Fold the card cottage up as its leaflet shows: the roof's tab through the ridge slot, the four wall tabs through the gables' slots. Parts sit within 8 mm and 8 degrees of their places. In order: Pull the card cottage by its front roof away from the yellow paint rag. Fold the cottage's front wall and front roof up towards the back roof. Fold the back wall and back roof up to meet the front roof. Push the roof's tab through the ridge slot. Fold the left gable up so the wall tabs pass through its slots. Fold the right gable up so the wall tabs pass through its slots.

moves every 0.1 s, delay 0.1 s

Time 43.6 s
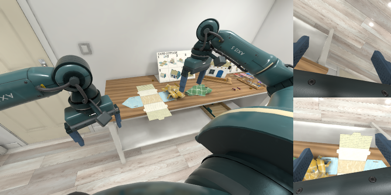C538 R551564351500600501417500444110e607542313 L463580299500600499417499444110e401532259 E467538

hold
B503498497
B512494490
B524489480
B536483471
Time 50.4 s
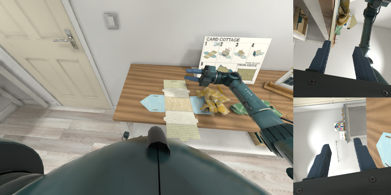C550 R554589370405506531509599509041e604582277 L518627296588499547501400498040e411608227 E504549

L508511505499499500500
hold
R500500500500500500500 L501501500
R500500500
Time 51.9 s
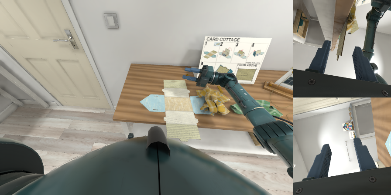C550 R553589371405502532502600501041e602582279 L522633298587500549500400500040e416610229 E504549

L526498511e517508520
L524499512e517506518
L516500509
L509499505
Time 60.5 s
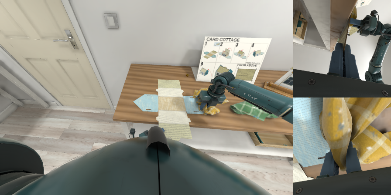C550 R585629338500600502600500492012e620563272 L524632304587499549499400500001e417611236 E504549

R500503499499500500494
R500503499499500500494
hold
hold
R500501499500500501500
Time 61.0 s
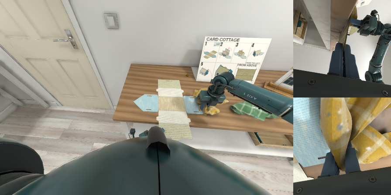C550 R585629338501600501600500492010e620563272 L524632304587499549499400500001e417611236 E504549

R500499499
R501496499
R503494500 L499500500
R508494500 L495500501
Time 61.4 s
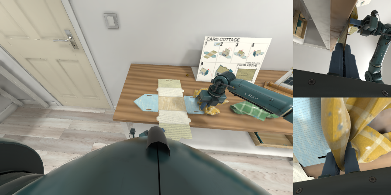C550 R585628338500600501600500492009e620563272 L524632304587499549499400500001e417611236 E504549

R513497500 L490500501
R517499499 L484501502
R520499500 L478502502
R520499500 L475502502
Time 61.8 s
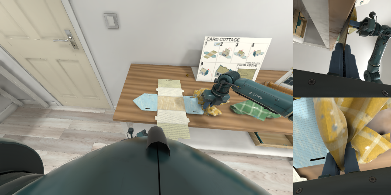C550 R589627338498600501600502492008e622562270 L520632305588499547498400500001e414610237 E504549

R518500499 L474501502
R518500500 L474502502
R517499501 L472503501
R517500502 L470505501
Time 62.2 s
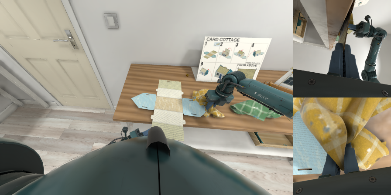C550 R592627337497600501600503493008e623561268 L513631306588498547498400500002e408607237 E504549

L467505500
L467503500
R494500501500499501500 L517501498498500499500
hold
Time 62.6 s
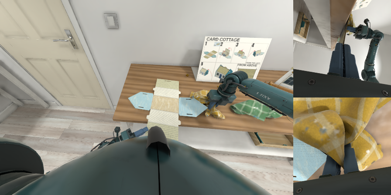C550 R595627337498600501600502492007e624561268 L502632306588500547500400501001e401603236 E504549

hold
R488504497
hold
hold
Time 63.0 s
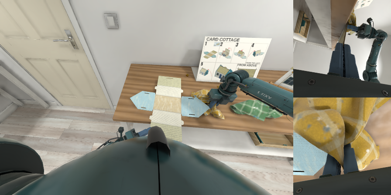C550 R596625338499600502600501492007e624561268 L508632305588501547500400502001e404605237 E504549

R488503497499499503515 L508499502
hold
hold
hold
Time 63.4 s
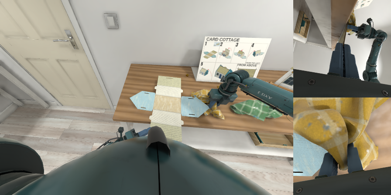C550 R596625338500600503600500491017e624560268 L507632305588501547500400501001e404605237 E504549

hold
hold
hold
hold
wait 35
